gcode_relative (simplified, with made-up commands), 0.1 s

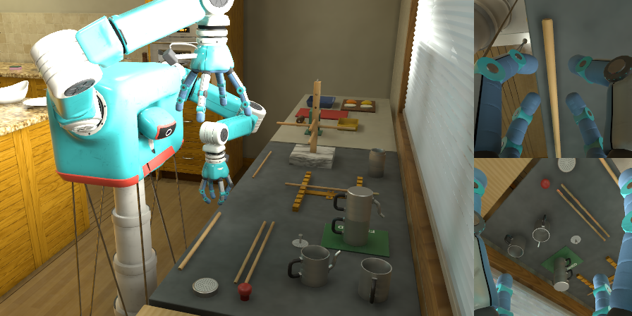R 409 -348 463, 0 0 -100, 0 100 0, 126, tips 0 -73 123, 72 0 123, 0 72 123, -72 0 123. L 284 41 78, 2 0 -100, 75 66 2, 39, tips 0 26 123, 26 0 123, 0 -26 123, -27 0 123. Base. Camera 691 -1182 664, -25 91 -33, 96 27 0

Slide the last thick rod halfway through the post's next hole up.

T2 G91 G1 X-0.8 Y-2.2 Z-4.8 A0.0 B0.0 C0.7 S39.2
